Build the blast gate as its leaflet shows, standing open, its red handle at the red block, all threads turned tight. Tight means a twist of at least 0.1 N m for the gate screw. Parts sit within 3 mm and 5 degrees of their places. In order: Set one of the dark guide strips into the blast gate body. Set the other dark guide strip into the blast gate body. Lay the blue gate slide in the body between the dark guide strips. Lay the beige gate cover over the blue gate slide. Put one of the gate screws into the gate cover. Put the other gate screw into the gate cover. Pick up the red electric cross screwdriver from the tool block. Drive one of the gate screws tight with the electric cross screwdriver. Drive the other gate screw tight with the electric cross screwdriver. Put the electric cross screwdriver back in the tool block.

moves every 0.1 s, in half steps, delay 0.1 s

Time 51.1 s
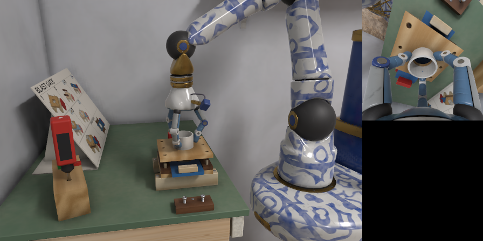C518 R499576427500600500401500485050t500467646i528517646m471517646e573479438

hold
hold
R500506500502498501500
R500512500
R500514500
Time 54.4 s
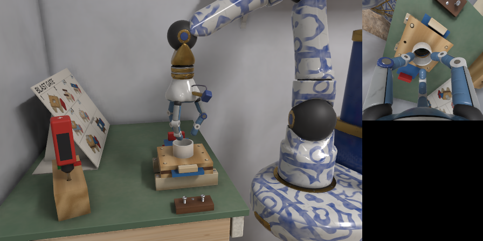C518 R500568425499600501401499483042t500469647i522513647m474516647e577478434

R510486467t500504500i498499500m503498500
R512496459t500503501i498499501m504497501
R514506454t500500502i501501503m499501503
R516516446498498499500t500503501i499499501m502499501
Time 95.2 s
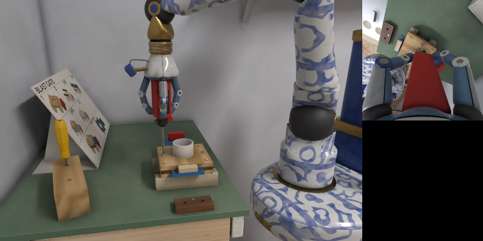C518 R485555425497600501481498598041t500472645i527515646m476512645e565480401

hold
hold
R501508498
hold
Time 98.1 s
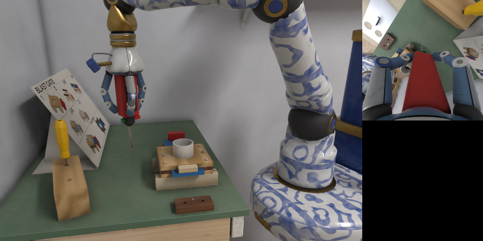C518 R461550410498600501461498592041t500472645i526516646m475511645e541493392

R406498450498518504500
R406498450498518504500
R410498452498518504500i469481481m530486482
R426500460498516505500
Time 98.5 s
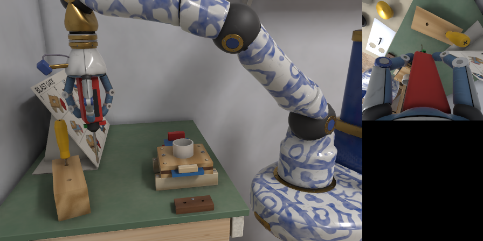C518 R442551399498600501473498596041t500472645i526516646m475511645e522509395

R446502469496514509500
R466502478497510512500
R478506486496506509500
R489506491498504505500
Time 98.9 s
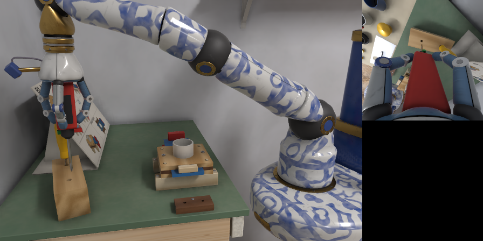C518 R434553393493600500480499598041t500472645i526516646m475512645e515516399

R495504498
R498502499
hold
Ri469481481m531487481
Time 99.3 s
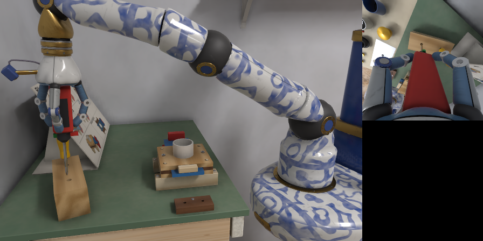C518 R433554393492600499481499598041t500472645i526516646m475512645e515517398

hold
hold
R500504500501500498500
R498510499502500496500
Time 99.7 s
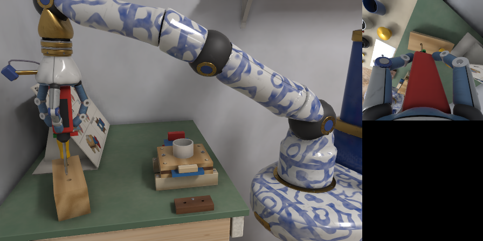C518 R433554393492600499480499598041t500472645i527516646m476512645e515517398

R497514501502500496500
R500514500502500496500
R498518499502500496500
R496528498502500496500
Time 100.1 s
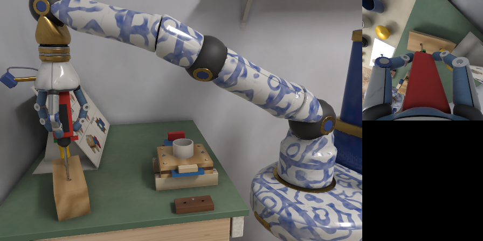C518 R432558393495600501480498598041t500472645i527516646m476512645e512520399

R494540499500500496500
R496548500500500496500i469480481
R496550500
R500542500
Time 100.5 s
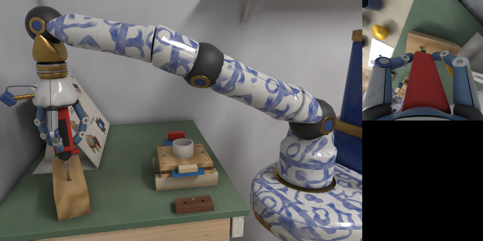C518 R431568393498600501480499598041t500472645i527515646m476512645e512523397

R500528500
R500518500
hold
R500500500
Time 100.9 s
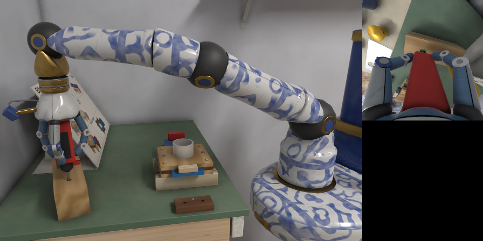C518 R431573393498600501480499598041t500472645i527515646m476512645e513522394

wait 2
Rt500512496i483489493m517493493
Rt500499500i499500500m501500500
Ri501500500m499500500
Rt500499500i501501500m499501500
R500500500t500499500i501501500m499501500
R500500500t500498500i502501500m499501500
Rt500490500i507504499m491506500
Rt500488501i508504500m490507501
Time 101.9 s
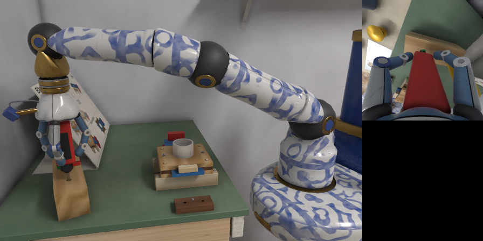C518 R431573393498600501480498598048t500468645i530517647m473514646e513522394

Rt500491501
Rm496504500
Ri501501500
Rt500499500m499501500
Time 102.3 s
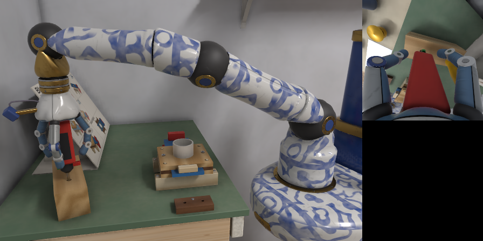C518 R431573393498600501480498598069t500458646i537521647m463521646e513522394

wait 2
R500480500
R500456500
R501432503499500506500
R502418501499500511500
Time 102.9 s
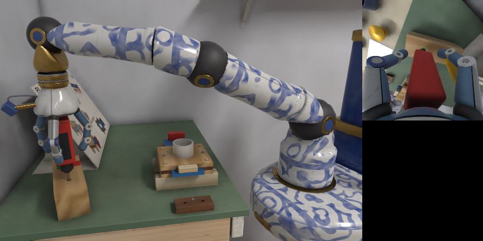C518 R431567393497600501480498598069t500457646i537521646m463521647e513521397

R504412500498500514500
R502420501497500516500
R504436502497500512500
R510450502499502506500
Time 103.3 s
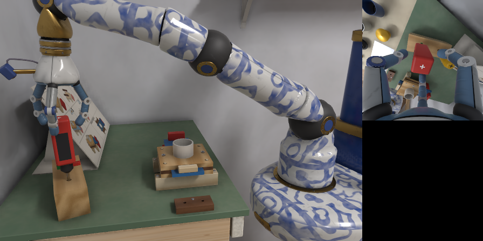C518 R431549393487599499480498598069t500457646i537521646m463521647e516514399

R526460505502502496500
R548462506501500487500
R560464508501498483500
R562468509502500481500e518480490
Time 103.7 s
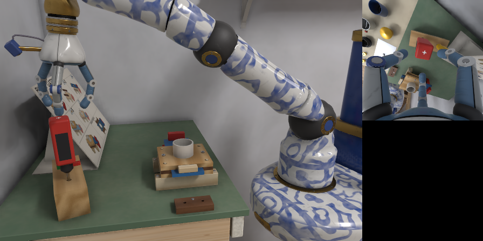C518 R438541394490600500481498598069t500457646i537521646m463521647e519510399

R554482507502500486500e526476477
R540496505e534472469
R523502502e524482480
hold
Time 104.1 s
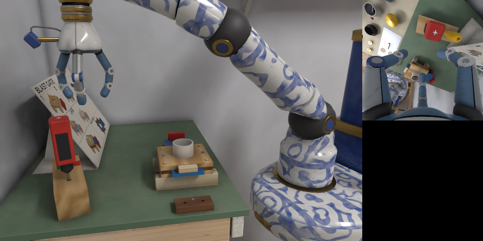C518 R448537396498600501481499598069t500457646i537521646m463521647e525505395

hold
hold
hold
hold
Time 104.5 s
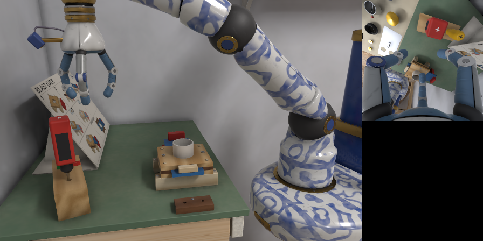C518 R448538396498600501481499598069t500457646i537521646m463521647e525505395

hold
hold
hold
hold
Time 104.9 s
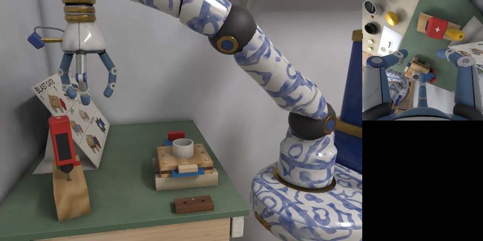C518 R448538396498600501481499598069t500457646i537521646m463521647e525505395

hold
hold
hold
hold
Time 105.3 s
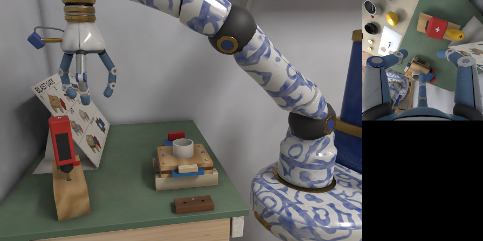C518 R448538396498600501481499598069t500457646i537521646m463521647e525505395

done
